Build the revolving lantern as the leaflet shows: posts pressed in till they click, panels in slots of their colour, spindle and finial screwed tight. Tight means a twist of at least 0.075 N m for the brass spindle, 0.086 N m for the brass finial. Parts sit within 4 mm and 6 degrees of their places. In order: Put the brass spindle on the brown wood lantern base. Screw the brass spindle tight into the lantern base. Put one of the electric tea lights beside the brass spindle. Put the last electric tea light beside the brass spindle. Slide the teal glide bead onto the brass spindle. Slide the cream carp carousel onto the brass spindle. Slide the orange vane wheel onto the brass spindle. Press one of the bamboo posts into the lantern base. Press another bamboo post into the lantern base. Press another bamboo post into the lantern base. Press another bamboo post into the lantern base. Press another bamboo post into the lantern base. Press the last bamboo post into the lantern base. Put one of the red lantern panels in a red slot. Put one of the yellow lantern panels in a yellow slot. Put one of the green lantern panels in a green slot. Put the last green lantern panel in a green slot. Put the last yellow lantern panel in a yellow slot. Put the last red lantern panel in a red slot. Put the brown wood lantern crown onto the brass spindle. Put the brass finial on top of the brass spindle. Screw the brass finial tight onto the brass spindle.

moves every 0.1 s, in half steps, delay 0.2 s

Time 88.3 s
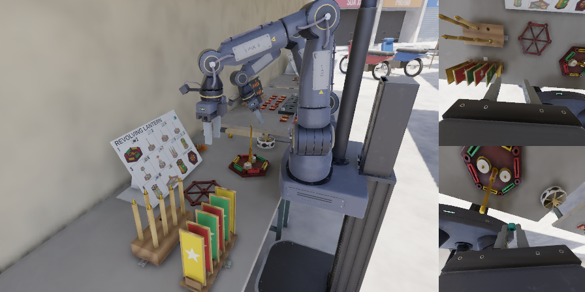C525 R546599532547588503494500600017e581509557 L492579431500600500544500590046e566495441

R471486463
R486510481
R494514491
hold
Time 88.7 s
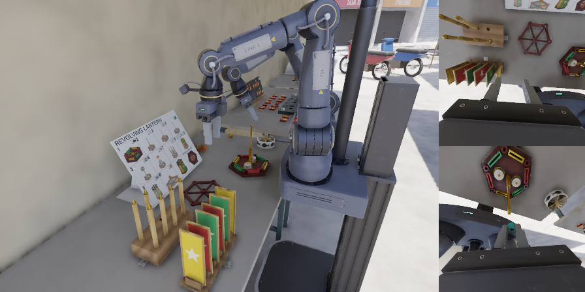C525 R539595523548588503494500600017e574512554 L492579431500600500544500590046e566495441

hold
hold
R490504500
R480508500
R485506499
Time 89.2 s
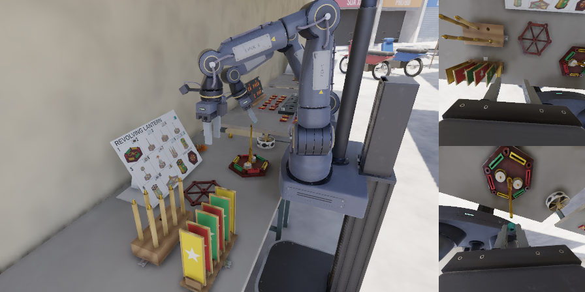C525 R539596523548588503494500600017e574512554 L492579431500600500544500590046e566495441

R496502501
hold
hold
hold
